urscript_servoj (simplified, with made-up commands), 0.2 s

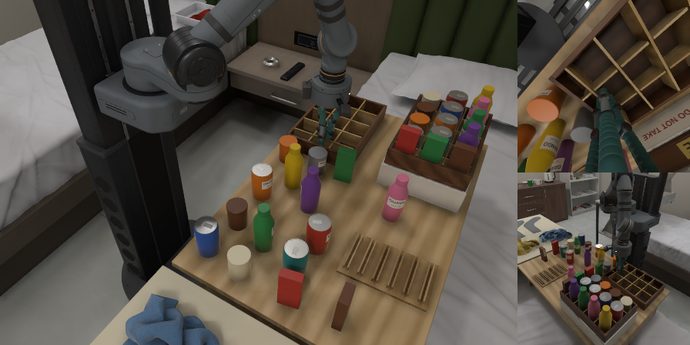R joints 12 -68 45 114 -6 24 -130, 403 259 841, 0 0 -100, -1 100 0, 9. Torso joints 786. Base. Camera 719 -603 1562, -38 62 -69, 85 53 0
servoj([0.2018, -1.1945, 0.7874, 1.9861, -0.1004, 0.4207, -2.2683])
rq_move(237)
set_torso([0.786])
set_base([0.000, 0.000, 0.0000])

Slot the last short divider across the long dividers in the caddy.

servoj([0.2040, -1.1970, 0.7942, 1.9861, -0.0977, 0.4087, -2.2644])
rq_move(255)
set_base([0.000, 0.000, 0.0002])
